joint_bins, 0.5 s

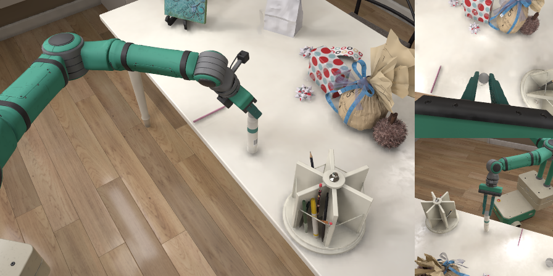R joints -96 83 91 101 -58 -73 123, 536 545 191, 33 38 -86, 75 -66 0, 28. Camera 665 -338 1099, -20 63 -75, 97 23 -7

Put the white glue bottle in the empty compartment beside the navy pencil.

136 153 106 126 98 112 135 0
